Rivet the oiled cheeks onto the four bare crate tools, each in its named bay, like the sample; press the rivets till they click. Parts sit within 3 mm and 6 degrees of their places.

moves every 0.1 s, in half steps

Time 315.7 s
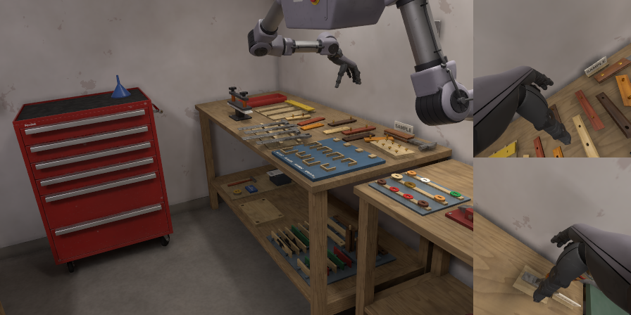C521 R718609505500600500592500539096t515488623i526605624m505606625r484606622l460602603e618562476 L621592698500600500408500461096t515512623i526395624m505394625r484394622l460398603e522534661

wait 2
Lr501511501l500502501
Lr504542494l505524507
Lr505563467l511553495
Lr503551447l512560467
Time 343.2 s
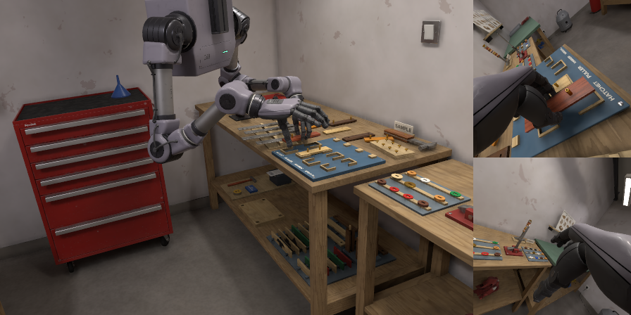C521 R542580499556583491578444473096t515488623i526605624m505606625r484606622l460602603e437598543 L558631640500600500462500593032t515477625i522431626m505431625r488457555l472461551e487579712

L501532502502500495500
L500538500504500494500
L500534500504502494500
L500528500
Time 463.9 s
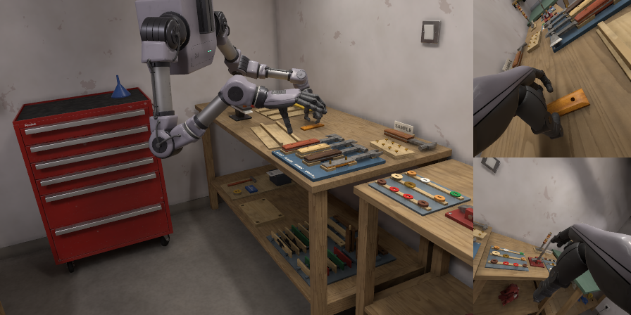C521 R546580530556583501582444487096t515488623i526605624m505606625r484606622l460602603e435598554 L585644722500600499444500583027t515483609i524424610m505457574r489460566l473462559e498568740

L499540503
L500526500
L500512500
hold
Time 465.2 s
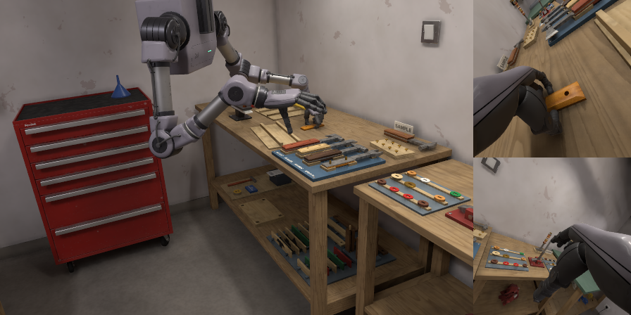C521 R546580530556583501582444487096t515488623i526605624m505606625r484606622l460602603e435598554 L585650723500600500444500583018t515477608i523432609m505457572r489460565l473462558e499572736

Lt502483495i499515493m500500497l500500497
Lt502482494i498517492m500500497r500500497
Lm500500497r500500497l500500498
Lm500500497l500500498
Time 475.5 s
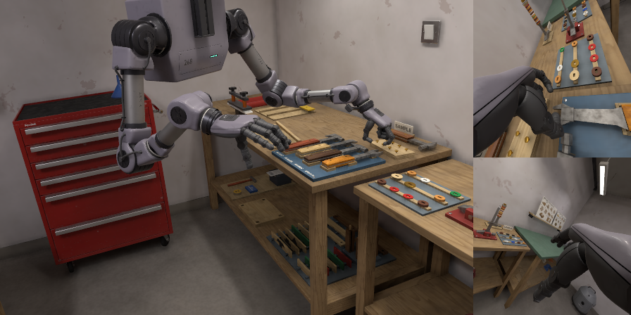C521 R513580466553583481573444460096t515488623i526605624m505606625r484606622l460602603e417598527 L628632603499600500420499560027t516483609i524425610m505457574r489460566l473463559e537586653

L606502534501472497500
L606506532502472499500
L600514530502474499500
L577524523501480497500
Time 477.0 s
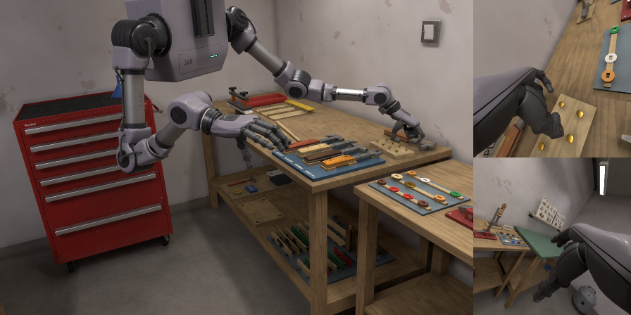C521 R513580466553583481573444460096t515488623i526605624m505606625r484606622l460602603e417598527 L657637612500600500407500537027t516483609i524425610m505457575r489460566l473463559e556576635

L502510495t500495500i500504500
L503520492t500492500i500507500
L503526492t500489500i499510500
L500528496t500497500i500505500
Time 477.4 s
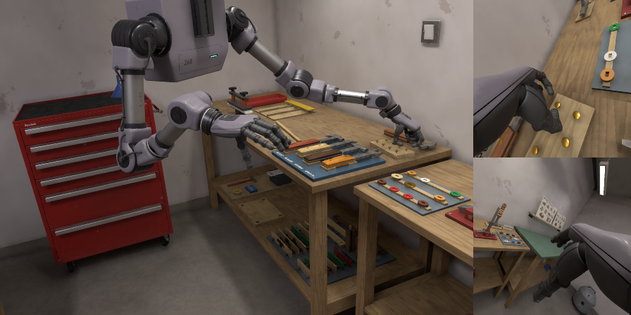C521 R513580466553583481573444460096t515488623i526605624m505606625r484606622l460602603e417598527 L657641611500600500407500537014t516474609i523433610m505457575r489460566l473463559e557575632

L499526498i500505500
L499522498t500502500
Lt500499500
L500504500t500497500
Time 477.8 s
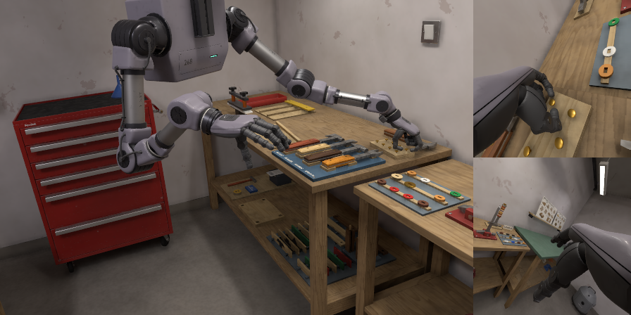C521 R513580466553583481573444460096t515488623i526605624m505606625r484606622l460602603e417598527 L657645610500600500407500537013t516474609i522436610m505457575r489460566l473463559e558574629

Lt500498499i500502499m500500499
Lt500494498i499506497m500500497r500500498l500500499
Lt500498500i500501500m500499500r500500501l500500501
Lt500496501i500503501m500500501r500500501
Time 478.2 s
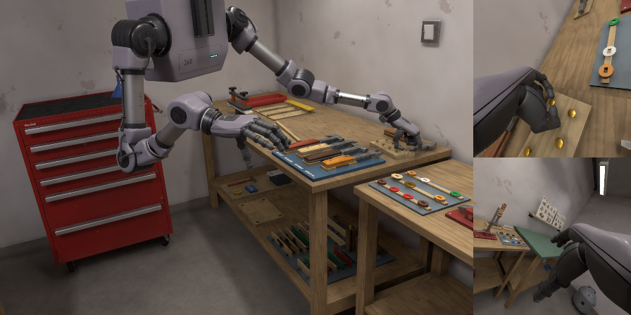C521 R513580466553583481573444460096t515488623i526605624m505606625r484606622l460602603e417598527 L657645611500600500407500537007t516470608i522439609m505456573r489460566l473463559e558574629

Li500503502r500500501l500500501
Lt500497500i500504500
Lt500496500i500504500
Lt500496500
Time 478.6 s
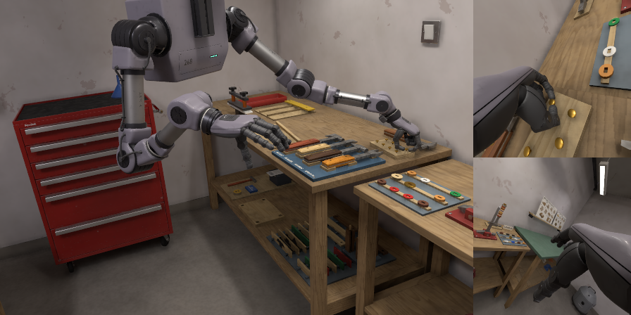C521 R513580466553583481573444460096t515488623i526605624m505606625r484606622l460602603e417598527 L657645611500600500407500537003t516467609i522443610m505457574r489460566l473463560e558574629

Lt500499499i500502499m500500499l500500499
Lt501497497i500504497m500500497r500500497l500500498
L500498500t501496497i500505497l500500497
L500486500t501495498i500505498m500500497r500500497
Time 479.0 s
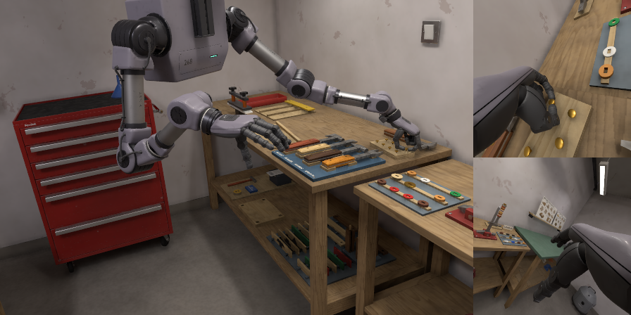C521 R513580466553583481573444460096t515488623i526605624m505606625r484606622l460602603e417598527 L657645610500600500407500537002t516467608i522444609m505457572r489460563l473463557e558574629

L500470500m500500497r500500497l500500498
L491446500m500500497l500500498
L478430495m500500497r500500497l500500498
L445440486m500500497r500500497l500500498
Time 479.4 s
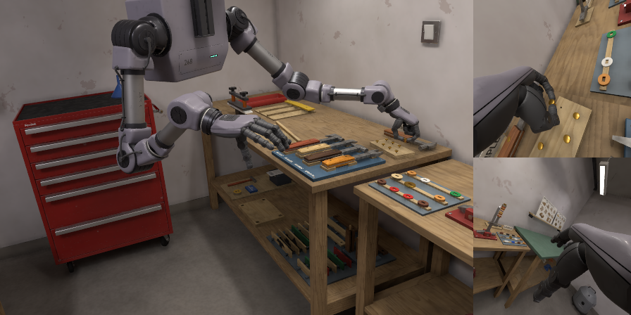C521 R513580466553583482573444460096t515488623i526605624m505606625r484606622l460602603e417598527 L654633610500600500407500537002t516467608i522444610m505457568r489460560l473463555e554577636

L415462478
L392482471m500500497r500499497l500499498
L389494470
L392500471
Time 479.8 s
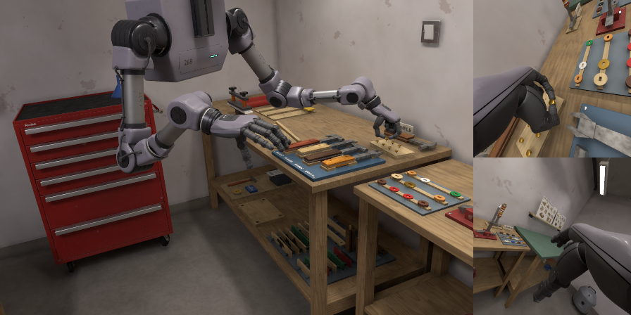C521 R513580466553583482573444460096t515488623i526605624m505606625r484606622l460602603e417598527 L632629604501600500407500537002t516467608i522444610m505456565r488459557l473462553e539586647

L390502472i500505497m500499498r500499499l500499498
L392504471
L393504470
L392506471
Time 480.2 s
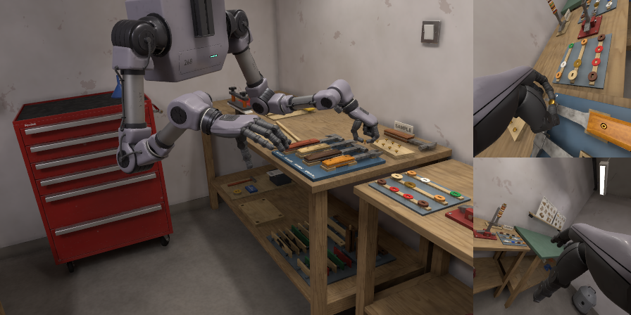C521 R513580466553583481573444460096t515488623i526605624m505606625r484606622l460602603e417598527 L610629599501600500407501537002t516467608i522444609m505455563r488458556l472461551e522593651

L394508472
L416514477
L447518485
L472514493
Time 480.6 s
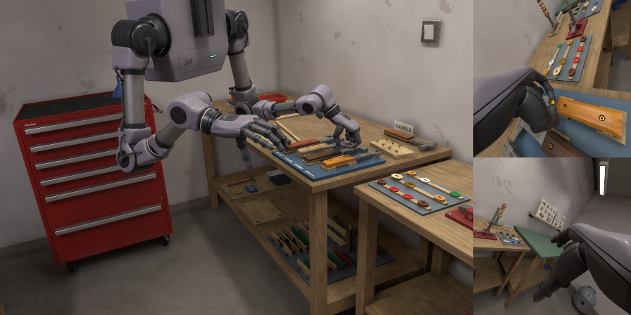C521 R513580466553583481573444460096t515488623i526605624m505606625r484606622l460602603e417598527 L594632595500600500407500537002t516467608i522444609m505455563r488458556l472461551e505598647

hold
hold
hold
hold
hold
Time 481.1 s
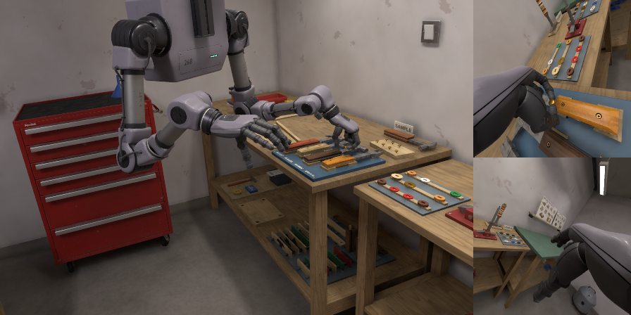C521 R513580466553583481573444460096t515488623i526605624m505606625r484606622l460602603e417598527 L594632595500600500407500537002t516467608i522444609m505455563r488458556l472461551e504598647

hold
hold
L498512492
L498522486
L499522487
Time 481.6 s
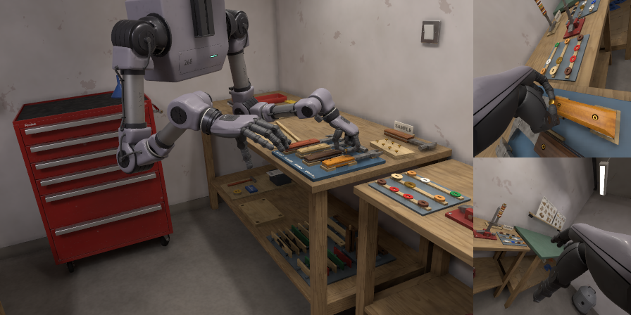C521 R513580466553583481573444460096t515488623i526605624m505606625r484606622l460602603e417598527 L594635593500600500407500537002t516467608i522444609m505455563r488458556l472461551e503598645

L500516496
L500512500
L500510500
L500506500
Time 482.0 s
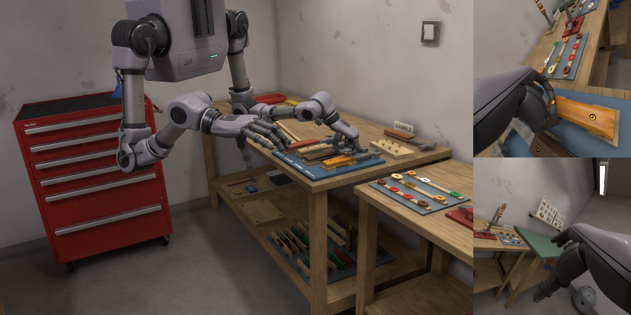C521 R513580466553583481573444460096t515488623i526605624m505606625r484606622l460602603e417598527 L594637593500600500407500537002t516467608i522444609m505455563r488458556l472461551e502599643

hold
hold
L500504500
L498506501
hold
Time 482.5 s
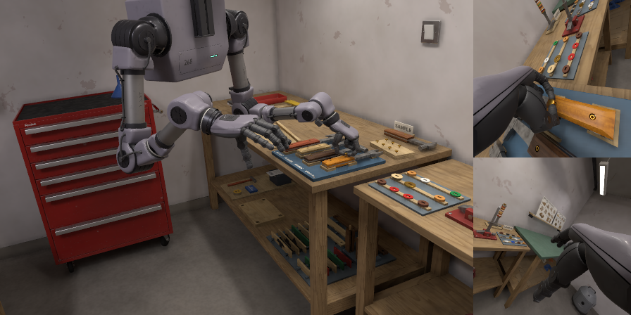C521 R513580466553583481573444460096t515488623i526605624m505606625r484606622l460602603e417598527 L594638593500600500407500537002t516467608i522444609m505455563r488458556l472461551e502599643

hold
hold
Lt501498499i500502499l500499500
Lt500499500i500501500l500501500
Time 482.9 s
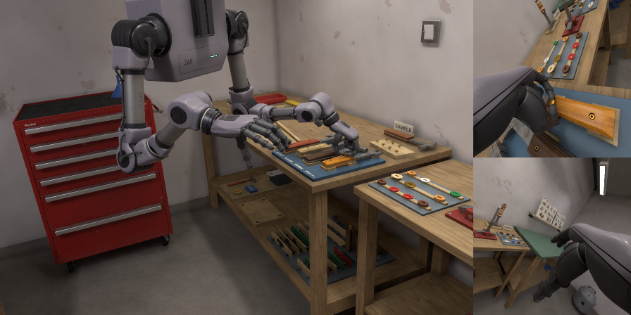C521 R513580466553583481573444460096t515488623i526605624m505606625r484606622l460602603e417598527 L594638593500600500407500537002t516467608i522444609m505455563r488458556l472461551e502599644

Lt500501500i500499500l500501500
hold
Lt500501500i500499500l500499500
Lt500501500i500499500
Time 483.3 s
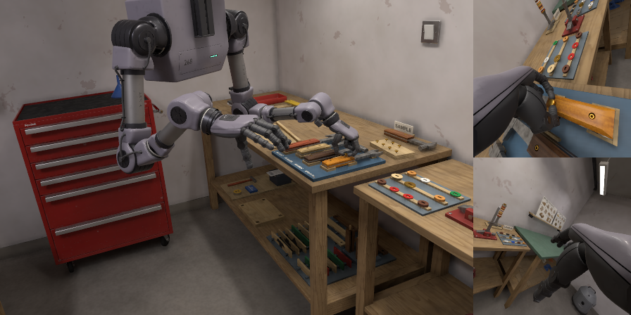C521 R513580466553583481573444460096t515488623i526605624m505606625r484606622l460602603e417598527 L594638593500600500407500537004t515468608i522443609m505455563r488458556l473461551e502599644

Lt500506500i500495500m500500501
Lt500505500i501493500m500501505r500501505l500501504
Lt500503500m500502507r500502506
Lt500499500i500498500m500501507r500502507l500501505
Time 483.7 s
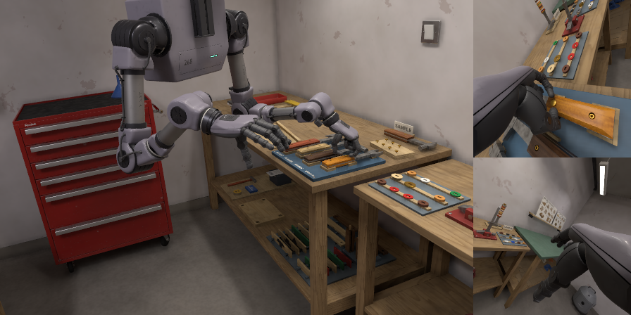C521 R513580466553583481573444460096t515488623i526605624m505606625r484606622l460602603e417598527 L593638593500600500407500537012t515473608i522436609m505457567r489459560l473462554e502599644

L507490501m500500506r500501505l500501505
L520470504r500500504
L546464514
L580474524m500500501l500500501
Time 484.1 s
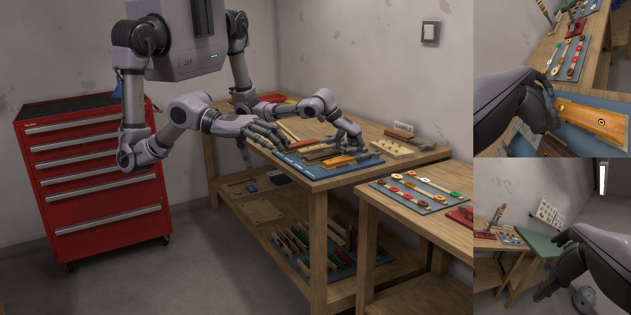C521 R513580466553583481573444460096t515488623i526605624m505606625r484606622l460602603e417598527 L598634594500600500407500537010t515472608i522436609m505457573r489460566l473463559e507598646

L601488532
L609494535
L609498535
L606500534
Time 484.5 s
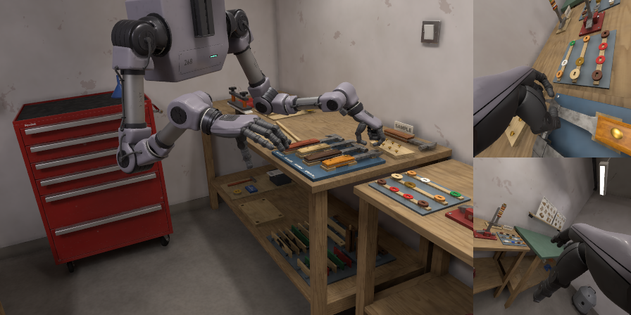C521 R513580466553583481573444460096t515488623i526605624m505606625r484606622l460602603e417598527 L620632601499600500407499537010t515471608i522436609m505457574r489460566l473462559e527592649

L606502534
L608506533
L593516529
L565526520501500497500
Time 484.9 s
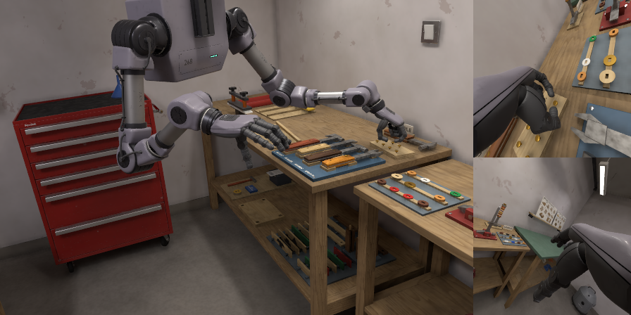C521 R513580466553583481573444460096t515488623i526605624m505606625r484606622l460602603e417598527 L642634608499600500407499537010t515471608i522436609m505457574r489460566l473462559e543584644

L534528511
hold
L502506499
hold
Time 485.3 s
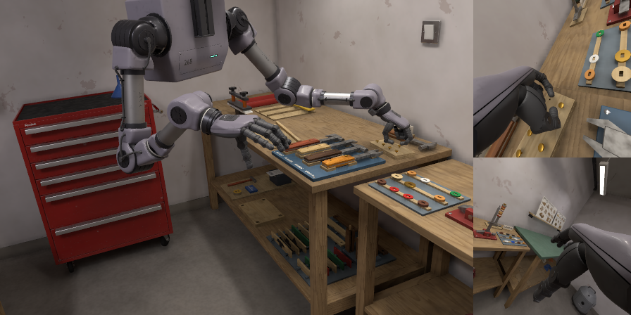C521 R513580466553583481573444460096t515488623i526605624m505606625r484606622l460602603e417598527 L646637609500600500407500537010t515471608i522436609m505457574r489460566l473462559e546583641

hold
hold
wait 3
L500510496
L501522493
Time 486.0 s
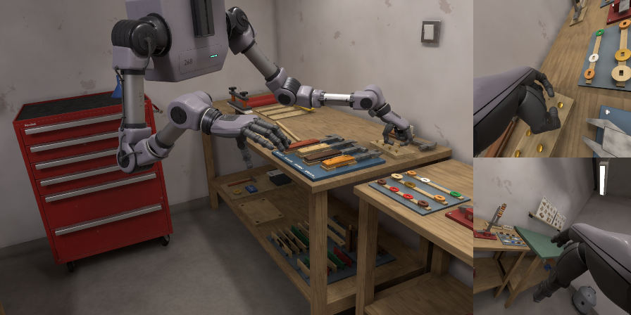C521 R513580466553583481573444460096t515488623i526605624m505606625r484606622l460602603e417598527 L646639609500600500407500537010t515471608i522436609m505457574r489460566l473462559e546583641

L501526493
L500526496
L500524500
L500522500
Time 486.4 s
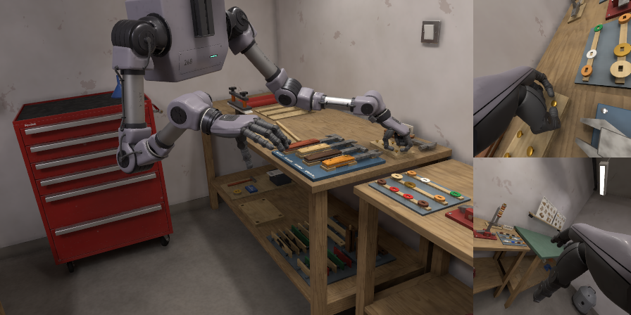C521 R513580466553583481573444460096t515488623i526605624m505606625r484606622l460602603e417598527 L646644608500600500407500537010t515471608i522436609m505457574r489460566l473462559e546583638

L500514500
hold
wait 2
Lt500497500i500503500
Lt500495500i499505500
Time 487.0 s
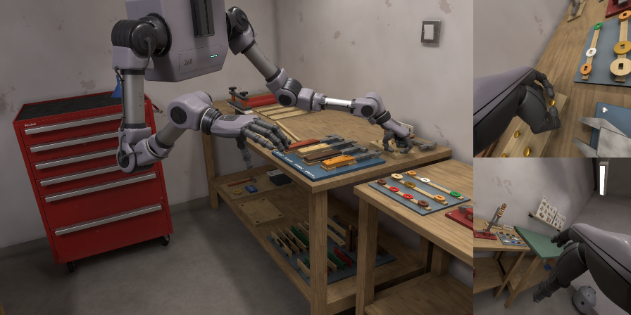C521 R513580466553583481573444460096t515488623i526605624m505606625r484606622l460602603e417598527 L646645608500600500407500537008t515470608i522438609m505457574r489460566l473462559e546583637

hold
Lt500497500i499505500
Lt500498500
Lt500502500i500501500
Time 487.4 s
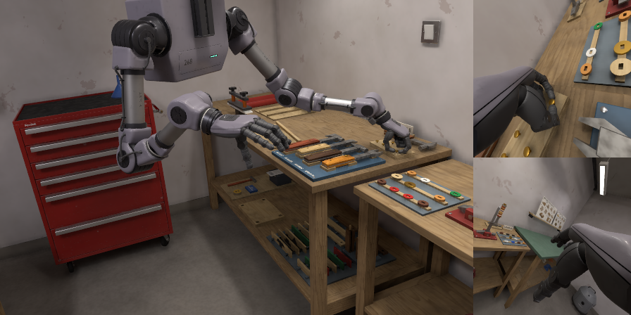C521 R513580466553583481573444460096t515488623i526605624m505606625r484606622l460602603e417598527 L646645608500600500407500537002t515467609i522442610m505457574r489460566l473462559e546583637

Lt501499498i500502498m500500499r500500499l500500499
Lt501496497i500504497m500500497r500500497l500500497
L500494500i500503498
L500480500t501495499i500504499m500500497r500500497
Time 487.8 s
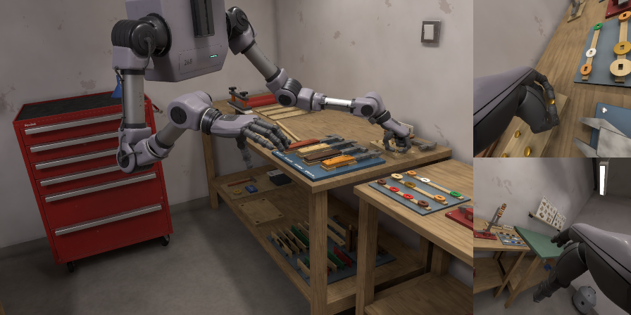C521 R513580466553583481573444460096t515488623i526605624m505606625r484606622l460602603e417598527 L646644608500600500407500537002t516467607i522443608m505457571r489460563l473462557e546583637

L497460499m500500497r500500497l500500498
L492436497m500500497l500500498
L470434492t500495499i499505498m500500497r500500497l500500498
L437448483m500500497r500499497l500499498
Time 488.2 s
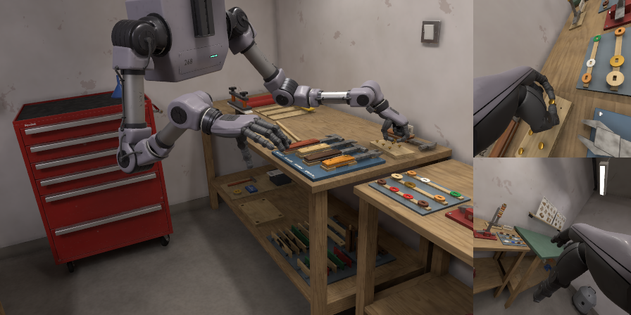C521 R513580466553583482573444460096t515488623i526605624m505606625r484606622l460602603e417598527 L642632607501600500407500537001t515466608i522444609m505457567r489460560l473462554e544584643

L411470475
L398486470t501495498m500500497r500499498l500499498
L400496470
L399502468m500499498r500499498l500499498
